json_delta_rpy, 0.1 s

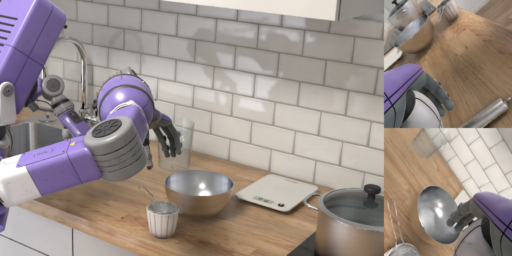R 481 65 200, 23 -18 -96, 58 81 -1, 84, tips 15 -3 124, 21 96 125, 4 96 126, -12 97 122. L 289 454 62, 4 5 -100, -71 71 1, 35, tips 15 -22 124, 21 -72 125, 4 -72 125, -12 -72 122. Camera 282 -1371 730, 18 94 -30, 98 -18 4

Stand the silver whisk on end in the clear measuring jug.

{"right": {"grip": 0.87}, "left": {"position": {"x": -0.2, "y": -0.8, "z": -9.0}, "grip": 0.33, "thumb": {"thumb_x": -1.0, "thumb_y": 4.6, "thumb_z": 0.0}}}
